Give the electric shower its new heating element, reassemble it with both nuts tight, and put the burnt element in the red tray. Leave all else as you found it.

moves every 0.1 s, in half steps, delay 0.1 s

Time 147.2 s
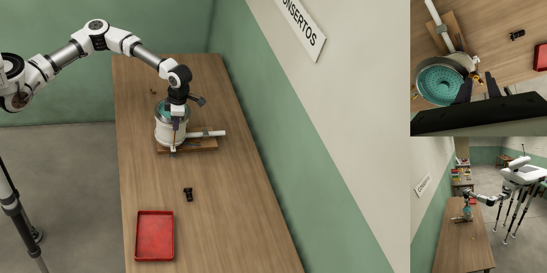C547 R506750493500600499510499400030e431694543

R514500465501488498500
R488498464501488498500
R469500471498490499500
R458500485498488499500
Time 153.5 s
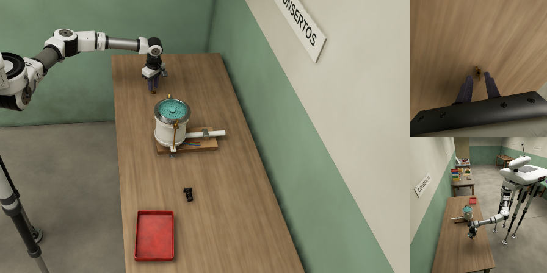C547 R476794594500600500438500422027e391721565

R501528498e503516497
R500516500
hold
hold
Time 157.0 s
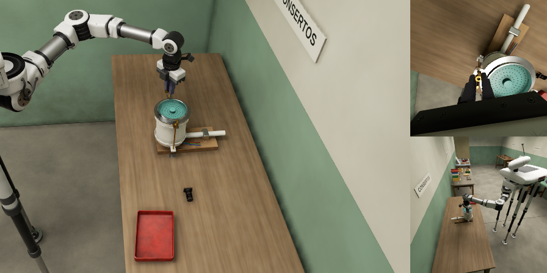C547 R496746535500600500574500433013e409695558

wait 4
R502502501
R502504501
R503508500
R503508500
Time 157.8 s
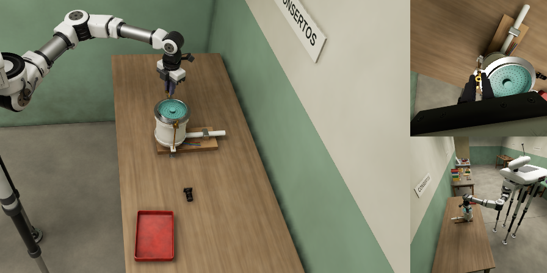C547 R497746535500600500574500433013e409695558

R502508501
R500510500
R500512500
R500514500
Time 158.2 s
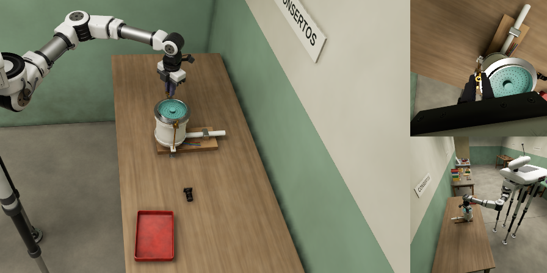C547 R497748535501600500574500433013e409696558

R500510500
R500508500
R500506500
hold
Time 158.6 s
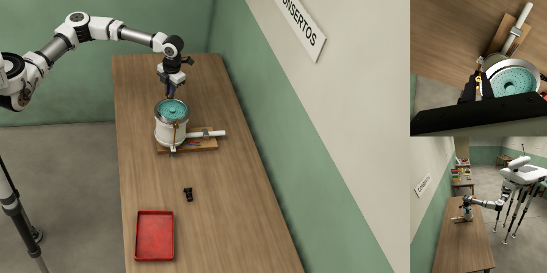C547 R497750535500600500574500433013e409697558

hold
R501504498
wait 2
R501504498500546500500
R501504498500592500500e500520503
R501504498500612500500
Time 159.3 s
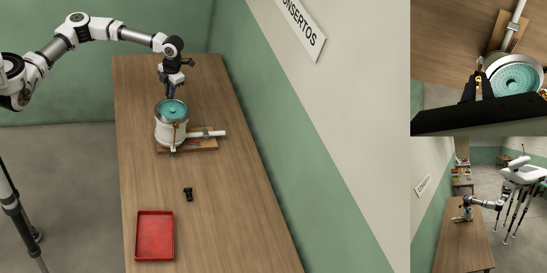C547 R497750535501600500558500418013e409697558

R500504500500614503500
R500504500500616503500
R500504500500608500514
R500504500500568500500
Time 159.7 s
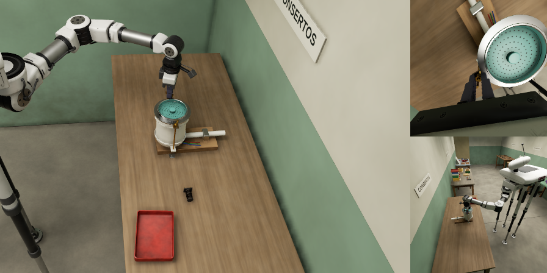C547 R497750535500600500479500402013e410700558

R500504500500526500500
R501502498500506500500
R497500503500500500503
R484496516500492500500
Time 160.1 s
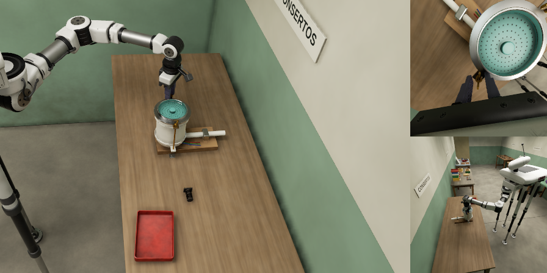C547 R497751535501600500460500408030e410701558

R473492529500482500500
R481492539500476500500
R500498537500476500500
R522502524500478500500
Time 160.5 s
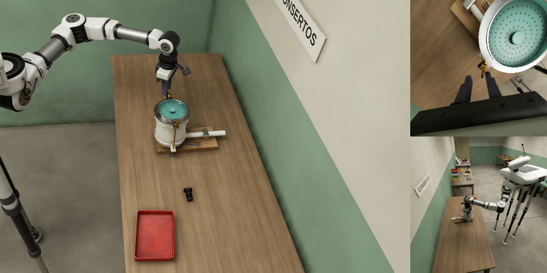C547 R493750542501600500474500403030e405700560

R537502512500478500500
R544500498500476500500
R543500483500476500500
R524500471501478498500
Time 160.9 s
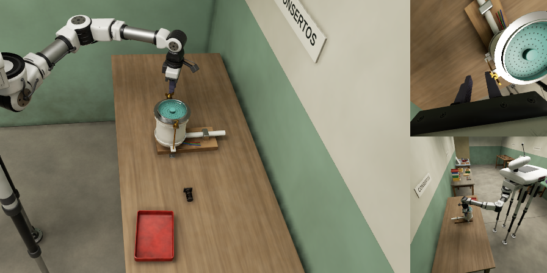C547 R500750543500600500489500401030e410700558

R501500464501478498500
R477500468500480500500
R460502477500482500500
R452500491500484500500
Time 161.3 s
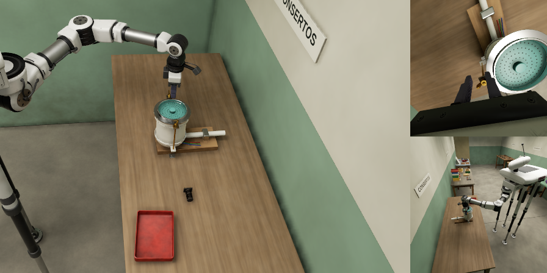C547 R498750536500600500506500400030e410699558

R451500506500486500500
R465500523498488499500
R485500534499488502500
R510502535499488502500
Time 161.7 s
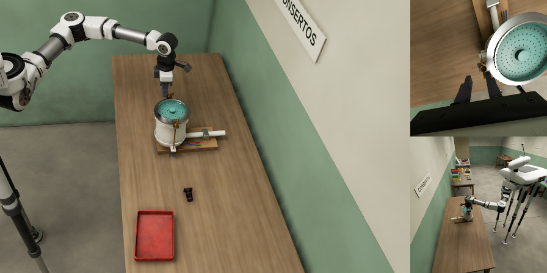C547 R491750539501600500515500401031e403699561

R530502530500488500500
R544500516501488498500
R551500501501486498500
R537502481501486498500
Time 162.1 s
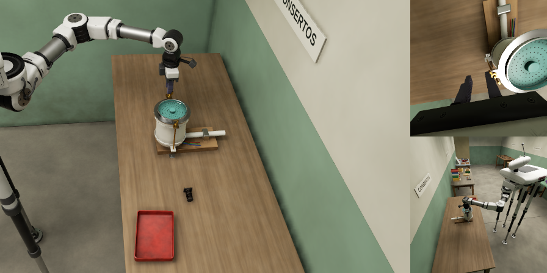C547 R497750543500600500523500403030e407699559

R515500466500488500500
R490500463500488500500
R470500467500486500500e481504510
R456500478500480500500
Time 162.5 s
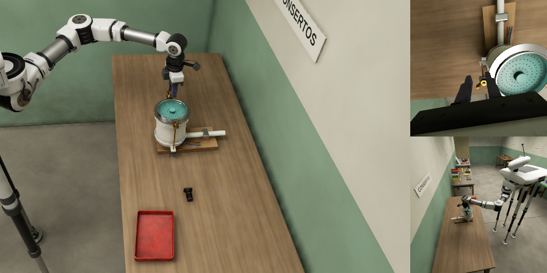C547 R499750537500600500533500405030e411699557

R451500487500474500500
R458500507500468500500
R472502521500466500500
R493502530500464500500
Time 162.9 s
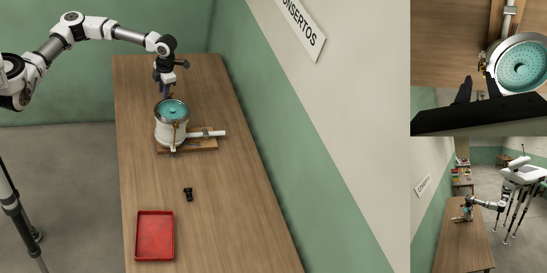C547 R490750536501600500551500414030e404699561

R512500536500462500500
R526500532500462500500
R536500525500462500500
R534502500500462500500
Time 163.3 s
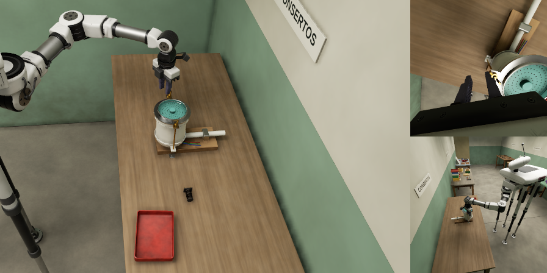C547 R493750542500600500572500431030e403698561

R527500481501462498500
R512500463501462498500
R498500456500466500500
R490502465500480500500
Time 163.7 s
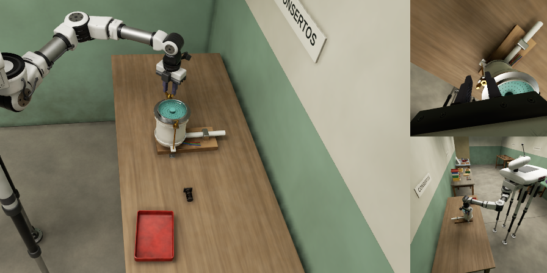C547 R496751537500600500590500457030e408697558

R490502478500494500494
R501504493
R512506502
R512504505
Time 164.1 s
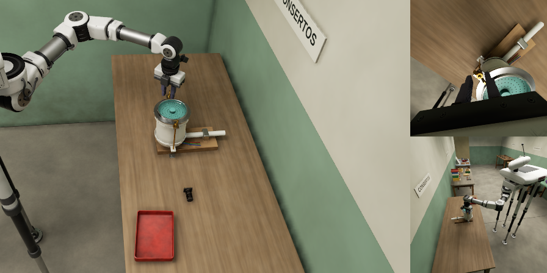C547 R496751534500600500591500459024e408697558

hold
R500500500
R498500499500500500476
hold
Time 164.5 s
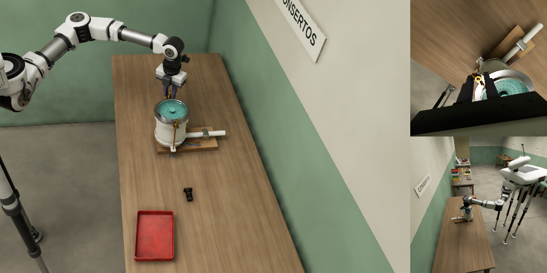C547 R497751535500600500591500459017e410697558

hold
hold
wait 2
R502500501500526500500
R502500501500552500500
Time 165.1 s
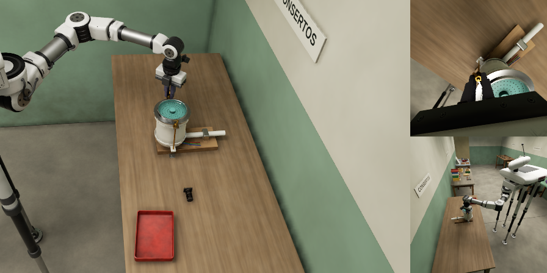C547 R497751535500600500588500453013e409697558

R503500500500564500500
R503500500500564500500
R503500500500564500500
R503500500500566500500
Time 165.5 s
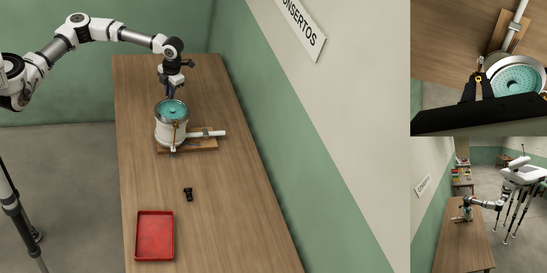C547 R497751535500600500563500422013e409698558

R503500500500566500500
R503500500500566500500
R503500500500564500500e502514501
R503500500500564500500
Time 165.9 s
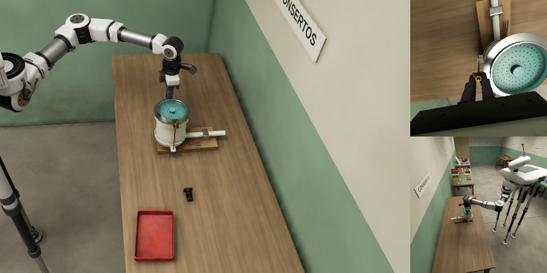C547 R496751535500600500520500402013e409699558

R503500500499566502500
R503500500499566502500
R501500498500566500500
R503500497500566500500
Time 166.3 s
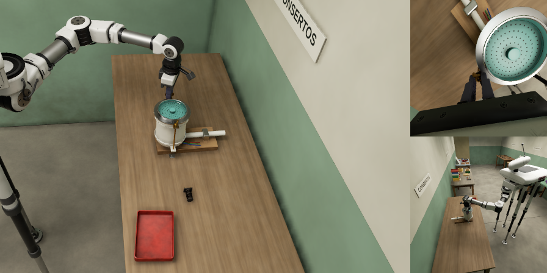C547 R496751535500600500473500404013e410701558

R503500497500566500500
R503500497500564500500
R501500498500550500500
R501500498500534500500
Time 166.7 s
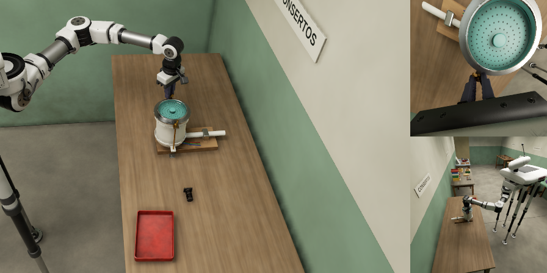C547 R497752535500600500434500425013e410702558

R500500500500486500500
hold
hold
hold
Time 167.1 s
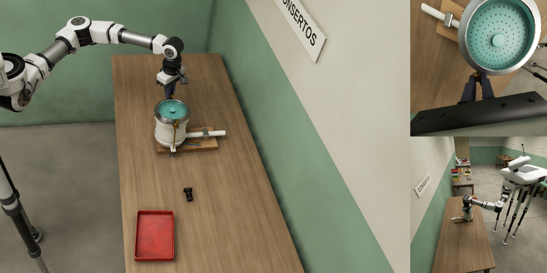C547 R497752535500600500436500423013e410702558

hold
R500500500500498500511
hold
hold
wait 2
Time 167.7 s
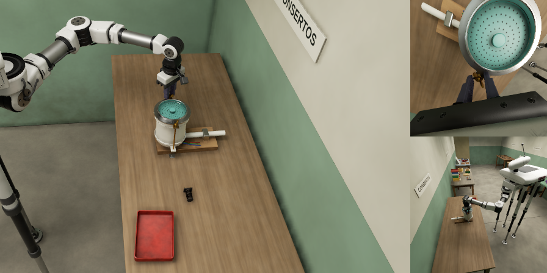C547 R497752535500600500437500422024e410702558

hold
R500478500
R501458496500496500496
R505448478500480500500
R509454458500458500500
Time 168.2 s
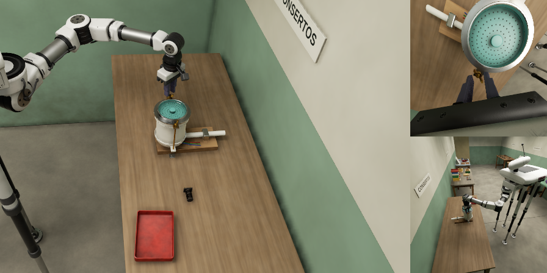C547 R497746534500600500439500421024e410699558

R514464436500432500500
R518472419501408498500
R519478409501398498500
R519486409498396499500
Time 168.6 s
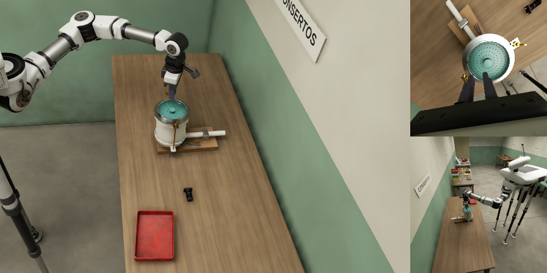C547 R500738520500600501489501401020e416693553

R519492409498396499500
R521498410500398497500
R517510420501418498500
R512524439500442500500
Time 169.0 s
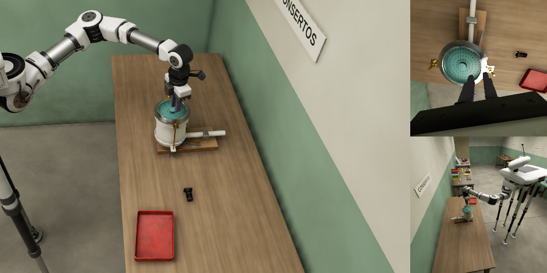C547 R504737500500600500559500419020e425687546

R507532467498468499500
R502534488498488499500
R500522500
hold
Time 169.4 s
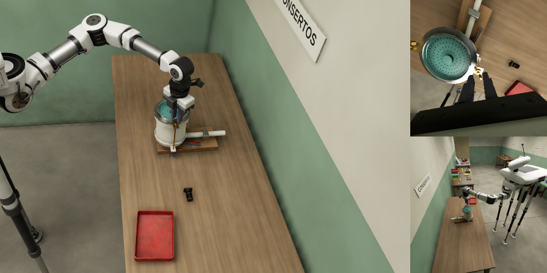C547 R505743494500600500574500433020e429688542

hold
R500500500
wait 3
R498512499500506500500
R496526499500512500500
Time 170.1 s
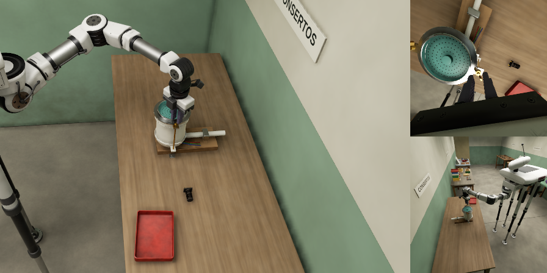C547 R505745494500600500573500432020e429689543

R497536500e502526507
R499536502
R500522500
hold
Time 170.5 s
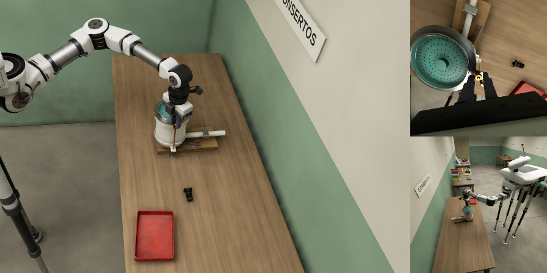C547 R505751494500600500570500429020e429693544

hold
R500500500500502500480
hold
hold
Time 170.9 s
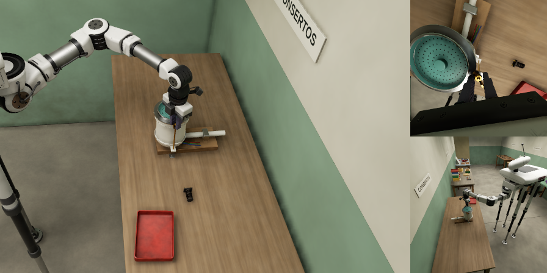C547 R505751494500600500570500428020e429693544

hold
hold
hold
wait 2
R500500500499526502500
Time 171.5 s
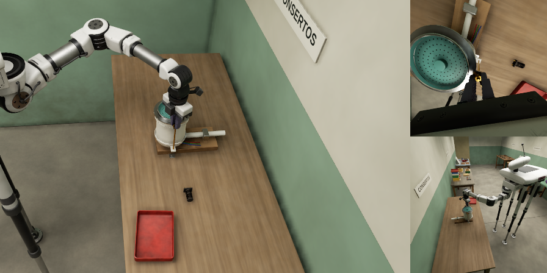C547 R505751494500600500570500428013e429693544

R500500500499552502500
R500500500500562500500
R500500500500564500500
R500500500500566500500
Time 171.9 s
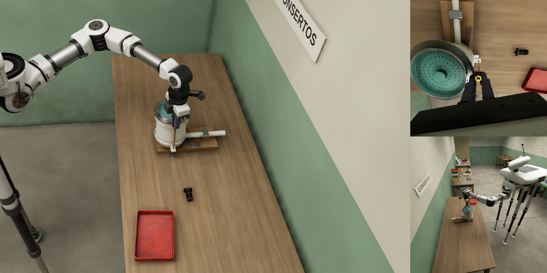C547 R505751494500600500541500409013e429694544

R500500500500562500500
R501500498500546500500
R501500498500532500500
R501500498500524500500
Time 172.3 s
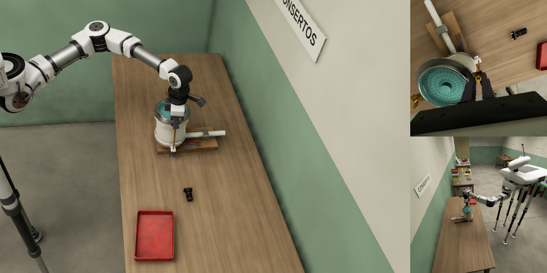C547 R505751494500600500503500400013e429696544

R501500498500522500500
R501500498500522500500
R500500497500522500500
R500500497500522500500
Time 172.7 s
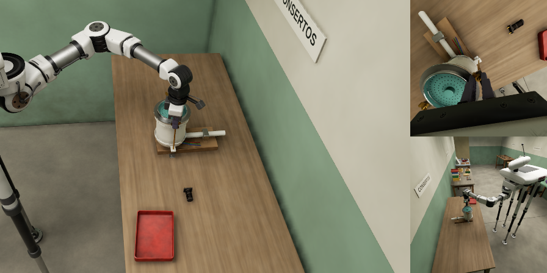C547 R505751494500600500487500401013e429696544

R500500497500524500500
R500500500500500500500
hold
R500500500500492500500
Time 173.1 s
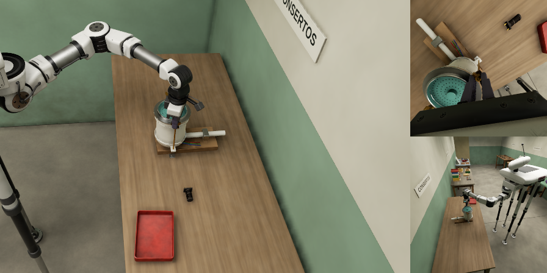C547 R505751494500600500481500402013e429697544

hold
hold
R501500498500498500511
hold
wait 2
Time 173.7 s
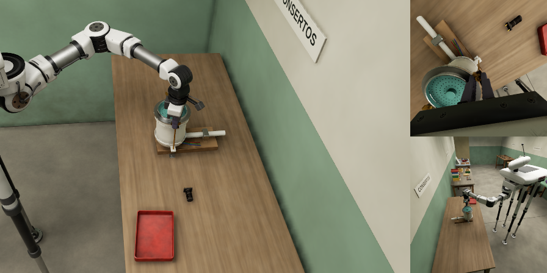C547 R505751494500600500482500402013e430696544

hold
hold
hold
hold
R499478502
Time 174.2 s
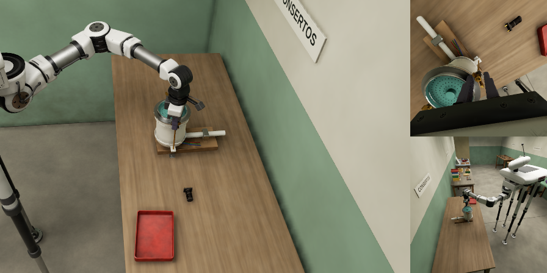C547 R505751494500600500483500402024e430696544

R501456498500502500520
R506450487502504501500
R510460469502510504500
R518482447502522510500
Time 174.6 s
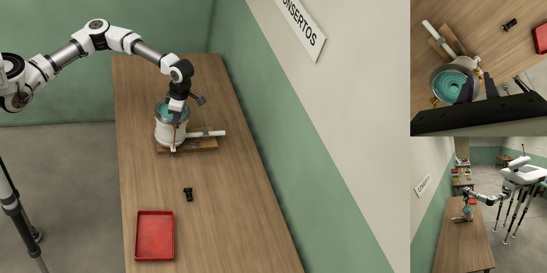C547 R505743492499600501480500402024e430693543

R525504430504532514500
R528524419506540518500
R528534417510546519500
R528540419511548517500
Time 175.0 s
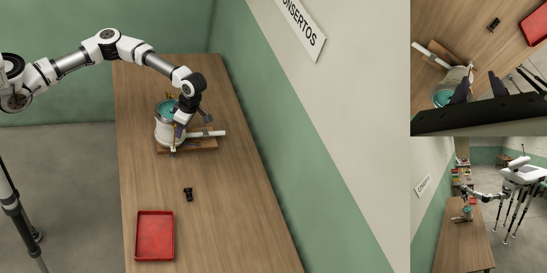C547 R511745477489599505456500410044e442693529

R527544424511548517500e556506393
R528550429514548517500e547506388
R528554432517548514500
R526562438515548513500
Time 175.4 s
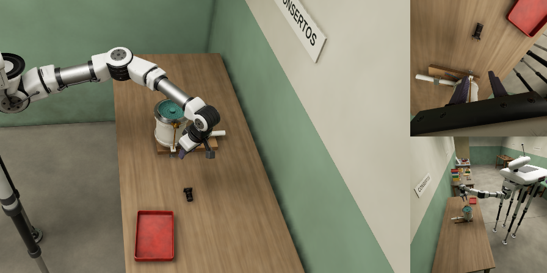C547 R517757459480595523424500434044e457697500

R525570445517548511500
R523578457518548510500
R520584464519546508500
R514588478516538506500
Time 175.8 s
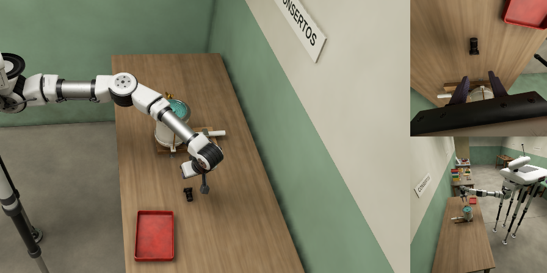C547 R521771450483590539408500461044e460704484

R509588486513528503500
R507572495507516501500
R503550497
R501524498
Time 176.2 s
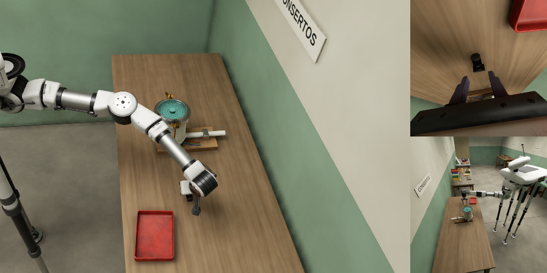C547 R523788447488586549403500477044e461715473

R500508500
hold
hold
hold
hold
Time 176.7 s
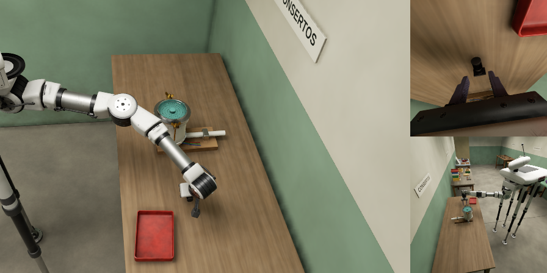C547 R523789447489587549403500477044e461716473

hold
R500520500
R498540499500502500500
R498546499
R500536500
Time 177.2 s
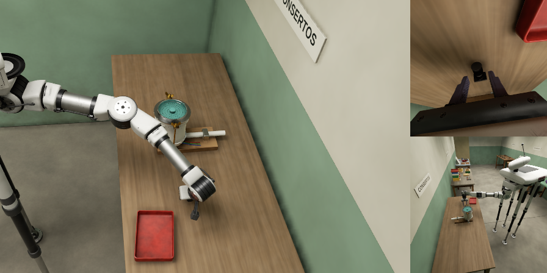C547 R523796447489586549402500478044e460720471

R500520500
R498506499
hold
R500500500500500500460
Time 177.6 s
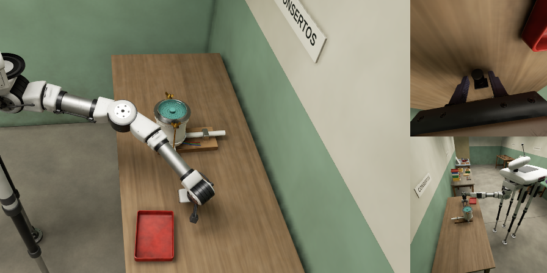C547 R523799447489587549402500478044e460721471

R500500500500500500460
R500500500500500500460
R500500500500500500460
hold
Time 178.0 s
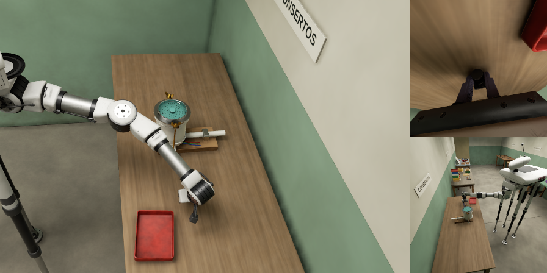C547 R523799447489587549402500478023e460721471

hold
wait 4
R495482493
R489462483500502500500
R474452457500510500500
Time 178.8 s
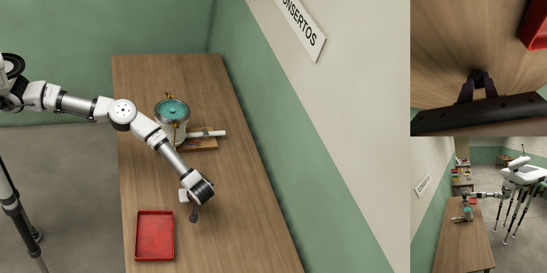C547 R522796446489587549402500478022e460720471

R459454434500518500500
R449460418500524500500
R447466411500526500500
R445472407500526500500
